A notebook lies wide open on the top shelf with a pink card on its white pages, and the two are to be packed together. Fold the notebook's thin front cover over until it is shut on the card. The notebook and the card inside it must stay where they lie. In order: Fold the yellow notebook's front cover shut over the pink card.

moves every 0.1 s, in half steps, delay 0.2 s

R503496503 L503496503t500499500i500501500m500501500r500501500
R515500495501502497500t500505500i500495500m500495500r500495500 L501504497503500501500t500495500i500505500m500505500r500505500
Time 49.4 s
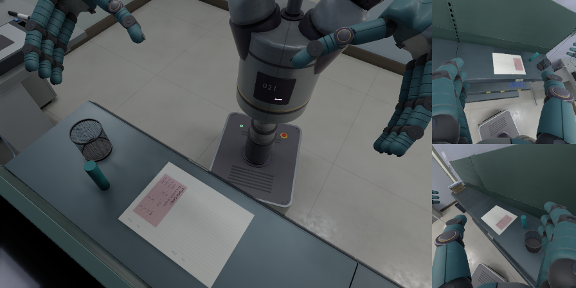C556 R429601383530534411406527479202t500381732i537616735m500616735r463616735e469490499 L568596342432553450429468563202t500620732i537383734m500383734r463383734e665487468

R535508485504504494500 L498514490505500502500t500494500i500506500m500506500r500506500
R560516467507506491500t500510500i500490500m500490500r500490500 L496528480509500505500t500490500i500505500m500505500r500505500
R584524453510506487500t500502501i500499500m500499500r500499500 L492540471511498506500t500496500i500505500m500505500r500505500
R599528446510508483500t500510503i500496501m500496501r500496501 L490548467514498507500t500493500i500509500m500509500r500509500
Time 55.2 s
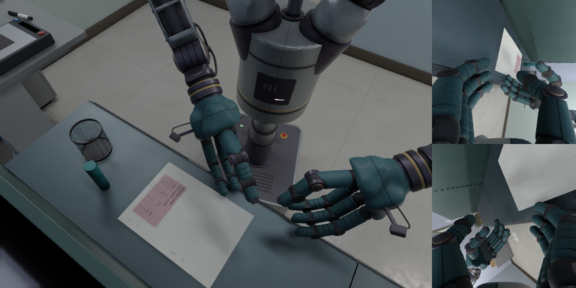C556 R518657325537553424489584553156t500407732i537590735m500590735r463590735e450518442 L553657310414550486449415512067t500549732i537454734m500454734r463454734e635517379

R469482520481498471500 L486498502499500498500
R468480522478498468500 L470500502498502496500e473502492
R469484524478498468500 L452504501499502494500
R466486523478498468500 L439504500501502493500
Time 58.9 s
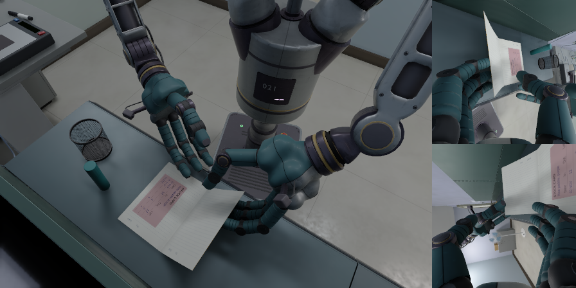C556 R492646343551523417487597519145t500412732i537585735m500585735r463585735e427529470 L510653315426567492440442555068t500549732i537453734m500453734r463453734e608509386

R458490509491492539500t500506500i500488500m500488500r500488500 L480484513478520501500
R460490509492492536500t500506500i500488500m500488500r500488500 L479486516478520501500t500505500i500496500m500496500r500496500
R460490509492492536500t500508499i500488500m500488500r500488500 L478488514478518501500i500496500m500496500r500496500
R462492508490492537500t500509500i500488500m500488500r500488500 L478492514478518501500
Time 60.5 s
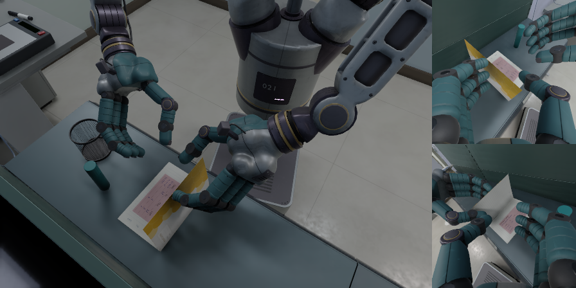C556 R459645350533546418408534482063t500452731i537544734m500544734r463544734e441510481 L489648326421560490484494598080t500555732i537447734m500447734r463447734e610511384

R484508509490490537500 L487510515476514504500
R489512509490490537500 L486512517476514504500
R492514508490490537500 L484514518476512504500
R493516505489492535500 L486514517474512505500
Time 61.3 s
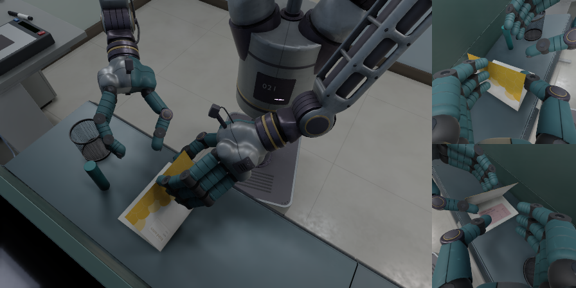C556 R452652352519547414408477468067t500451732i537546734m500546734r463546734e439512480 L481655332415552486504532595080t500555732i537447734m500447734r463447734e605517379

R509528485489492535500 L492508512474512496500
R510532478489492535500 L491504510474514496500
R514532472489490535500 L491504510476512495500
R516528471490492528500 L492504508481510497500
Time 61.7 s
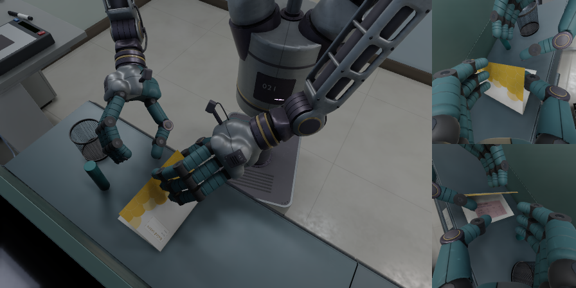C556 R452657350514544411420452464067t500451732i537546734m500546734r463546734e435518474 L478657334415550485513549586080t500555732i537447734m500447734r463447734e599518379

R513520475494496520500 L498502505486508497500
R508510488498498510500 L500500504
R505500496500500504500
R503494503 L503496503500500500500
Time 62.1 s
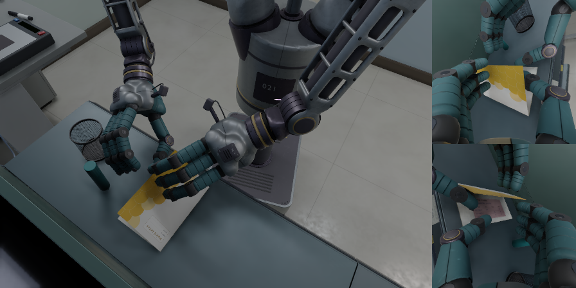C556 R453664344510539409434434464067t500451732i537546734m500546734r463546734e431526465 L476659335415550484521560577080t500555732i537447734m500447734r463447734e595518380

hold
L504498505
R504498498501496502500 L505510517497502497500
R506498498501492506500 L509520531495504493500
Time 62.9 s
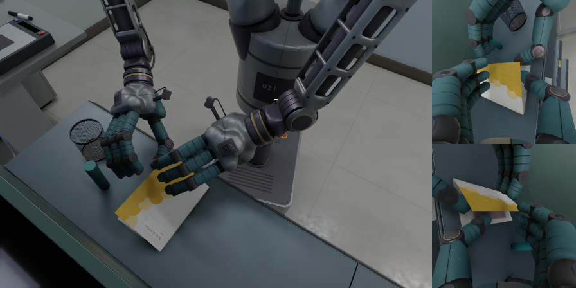C556 R455665343513540409441430460067t500451732i537546734m500546734r463546734e431527463 L477662340416553485526562574080t500555732i537447734m500447734r463447734e592517381

R500500504502474525500 L535470480494506492500
R496500506501476523500 L528476464494508492500
R494506507500486515500 L518486446494508492500
R494510507 L510496443494506492500
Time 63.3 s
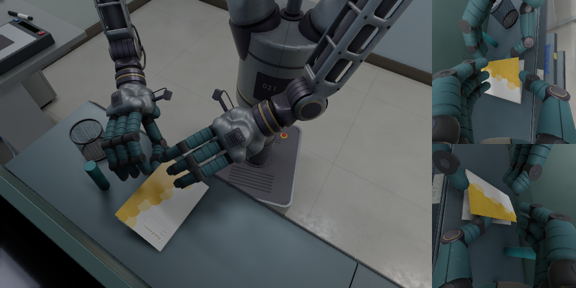C556 R455665343521543412460422452067t500451732i537546734m500546734r463546734e432525464 L483660342419557485532564570080t500555732i537447734m500447734r463447734e597511386

R492508508500500500500 L507506447
R492502508 L507512456e500526474
R495498509 L510520467e497528473
R497496508 L510522478e494526476
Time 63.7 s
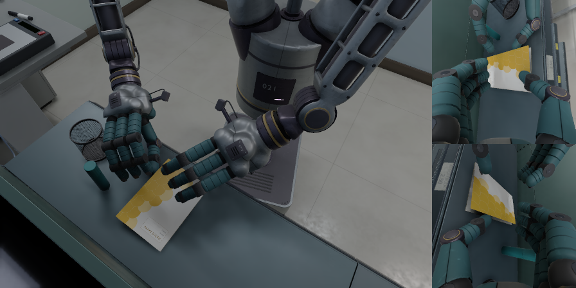C556 R454667344525545414472419449067t500451732i537546734m500546734r463546734e431526464 L486658332422561487539564565080t500555732i537447734m500447734r463447734e599512384

R494494507 L508518488e492522482
R491492510 L507516495e492518486
R493482514504504494500 L504512500e493514490
R497470519509508490500t500497500i500503500m500503500r500503500 L504506500
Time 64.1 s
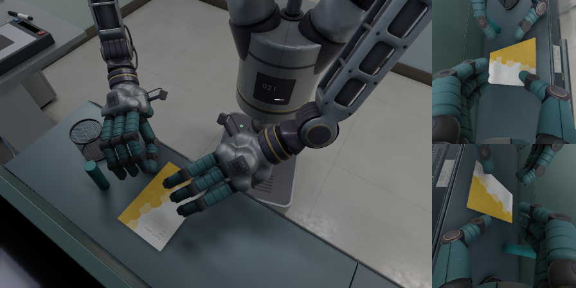C556 R452668345525545414472419449067t500451732i537546734m500546734r463546734e431526465 L488663325422561487540564565080t500555732i537447734m500447734r463447734e599517380

R501452528513512484500t500494500i500506500m500506500r500505500 L505496502499500498500
R504438540515514478500t500497500i500503500m500503500r500503500 L505488502t500503500i500497500m500497500r500497500
R502434549516516476500t500493500i500507500m500507500r500507500 L504472500503498501500t500506500i500495500m500495500r500495500
R503436551515514478500t500497500i500503500m500503500r500503500 L506458499506498504500t500503500i500498500m500498500r500497500
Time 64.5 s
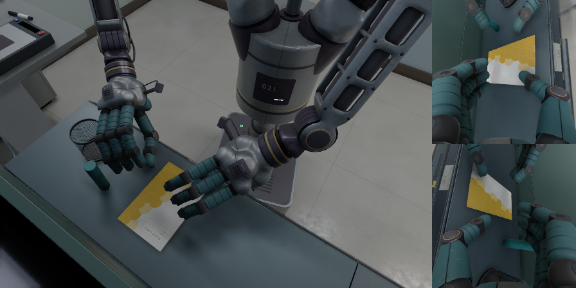C556 R450664348524547415466423447069t500450732i537547734m500548734r463548734e435519470 L488666325422561487539565566080t500555732i537447734m500447734r463447734e599518379

R503440553513512479500t500492500i500508500m500508500r500508500 L515436495511496504500t500507500i500494500m500494500r500494500
R506442554513512479500t500497500i500502500m500502500r500502500 L525422491515496504500t500503500i500497500m500497500r500497500
R506442559513512479500t500492500i500507500m500507500r500507500 L536414489516496506500t500508500i500492500m500492500r500492500
R506446559512510482500t500497500i500502500m500502500r500502500 L547418488516498506500t500502500i500498500m500498500r500498500
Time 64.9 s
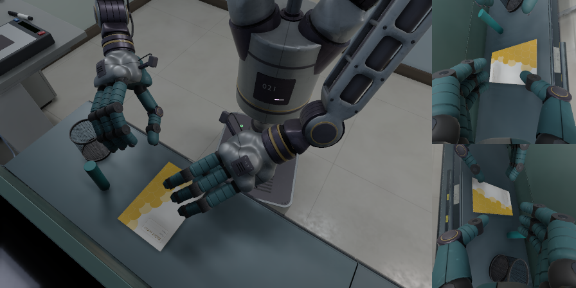C556 R450650359522553418446437444082t500444731i537554734m500554734r463554734e447505480 L489658324422561488538562569088t500559732i537444734m500444734r463443734e602514382

R504456549509506485500t500492500i500507500m500507500r500508500 L558424488516498506500t500507500i500493500m500493500r500493500
R506470534507504491500t500497500i500502500m500502500r500503500 L560432487516498506500t500503500i500498500m500498500r500498500
R503484518t500493500i500507500m500507500r500507500 L552450488513498505500t500508500i500492500m500492500r500493500
R502492506501500497500t500489500i500511500m500511500r500511500 L540466491511500504500t500511500i500489500m500489500r500489500
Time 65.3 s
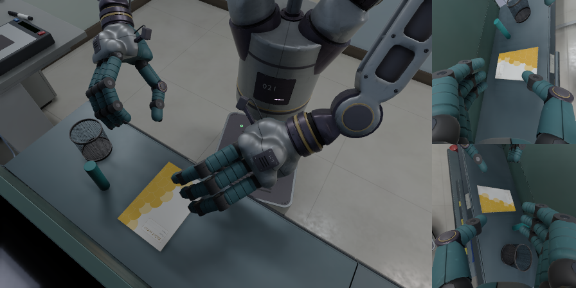C556 R451641369522557421434448445092t500439731i537559734m500559734r463558734e460495490 L496644322420559491534556576098t500564732i537438734m500438734r463438734e611507389

R501498502499498498500t500484500i500516500m500516500r500516500 L523482497t500514500i500486500m500486500r500486500e500498500
Rr500512500 L509492500
hold
hold
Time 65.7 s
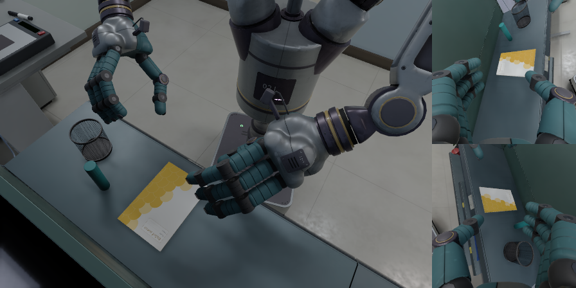C556 R451639373523558422432452445115t500427732i537571735m500571735r463571735e462494492 L506634320418558495531550581121t500575732i537426734m500426734r463426734e615504392

hold
L504496500
R505494502 L504496500
hold
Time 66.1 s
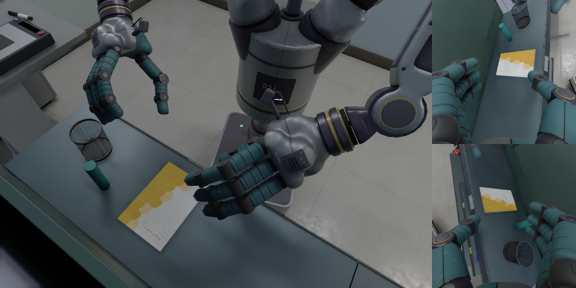C556 R451639373523557421432452445129t500420731i537577734m500577734r463577734e462494492 L506634320418557495531551581131t500581732i537422734m500422734r463422734e615504392

hold
hold
L503496501
hold
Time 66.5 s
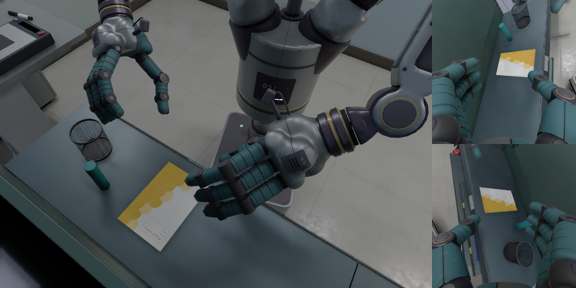C556 R451638373523557421432452445129t500420731i537577734m500577734r463577734e462493492 L506634320418557495531551581131t500581732i537422734m500422734r463421734e615504392

hold
hold
hold
hold
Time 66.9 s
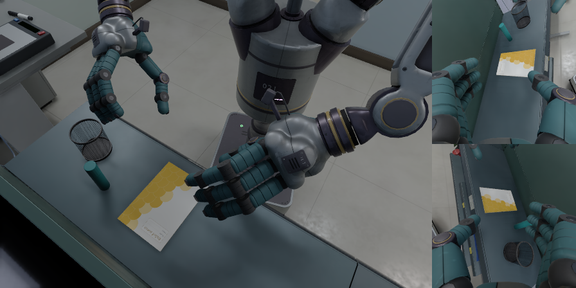C556 R451638373523557421432452445129t500420731i537577734m500577734r463577734e462493492 L506634320418557495531551581131t500581732i537422734m500422734r463421734e615504392

hold
hold
hold
hold
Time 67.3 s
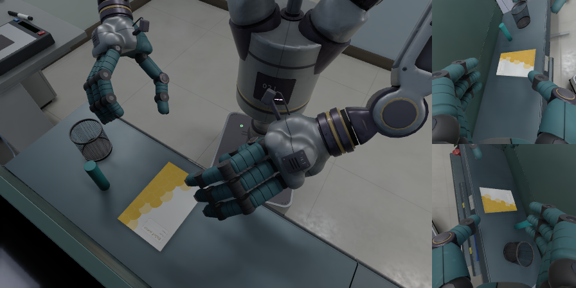C556 R451638373523557421432452445129t500420731i537577734m500577734r463577734e462493492 L506634320418557495531551581131t500581732i537422734m500422734r463421734e615504392

done
